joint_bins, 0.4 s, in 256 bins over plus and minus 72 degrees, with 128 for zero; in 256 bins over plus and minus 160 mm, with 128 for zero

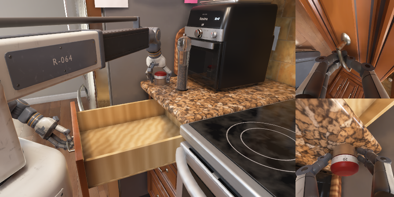R joints 1 90 268 0 -64 -91, 845 -177 230, 44 0 -90, 0 100 0, 64, tips 0 -42 145, 12 37 147, -12 40 147. L joints 12 54 7 61 -67 61, 438 51 56, 21 -78 -60, 16 -58 80, 0, tips 0 1 143, 12 -2 144, -12 -3 145. Torso joints 658. Camera -44 -498 527, 84 37 -39, 39 -92 -1

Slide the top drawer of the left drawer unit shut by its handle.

128 128 128 128 128 128 179 128 123 128 128 134 128 128 134 128 128 128 128 128 128 128 0 128 128 128 128 128 128 128 128 128 128
